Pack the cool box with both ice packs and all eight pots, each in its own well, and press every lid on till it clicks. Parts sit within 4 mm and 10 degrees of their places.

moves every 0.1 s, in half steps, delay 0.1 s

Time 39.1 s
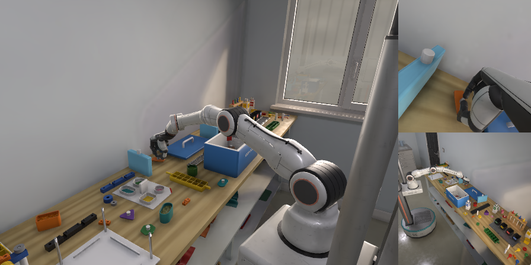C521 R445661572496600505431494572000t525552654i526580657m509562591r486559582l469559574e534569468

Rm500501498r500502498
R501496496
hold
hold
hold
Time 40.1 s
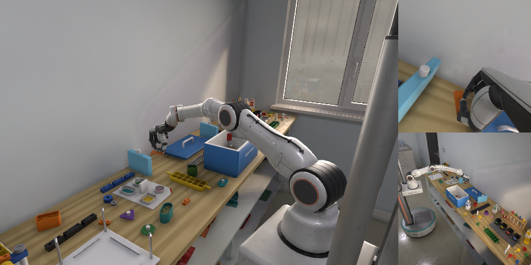C521 R444643571495600506428493569000t525552655i526580657m509563589r486560580l469559573e535561466

R477380456498488499500
R461400431500486500500
R448422413500486500500
R438450397498486499500
R435472392498486499500
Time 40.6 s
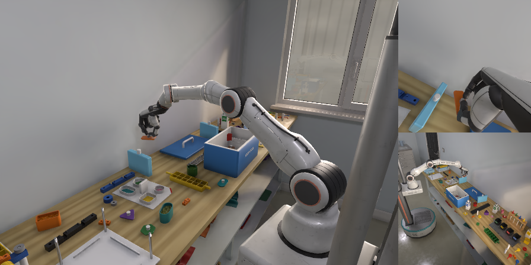C521 R432619552494600505421492560000t525552655i526580657m509563589r486560580l469559573e534546456

R432490387498484499500
R432496387498484499500
R433498390498484499500
R432498387498482501500
R432498387499482502500
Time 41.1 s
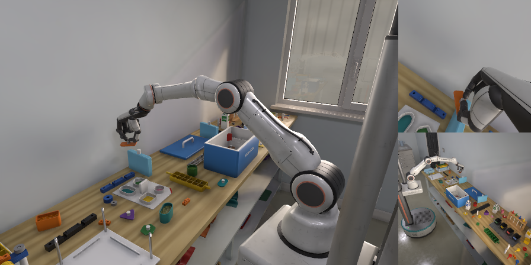C521 R413618522494600504412493548000t525552655i526580657m509563589r486560580l469559573e529540444

R433498390499484502500
R433498390498484499500
R433496390498484499500
R431498389499482502500
R433498390499484502500
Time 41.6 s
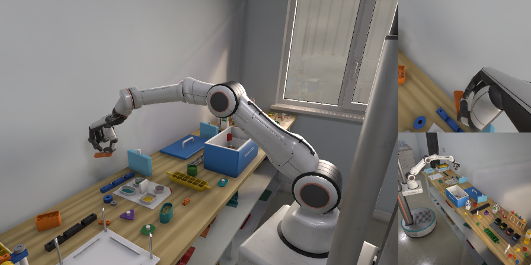C521 R394618492494600503406493533000t525552655i526580657m509563589r486560580l469559573e521542434

R433498390498484501500
R431498389498484501500
R433506392499486502500
R432516396499486502500
R436540411499486502500
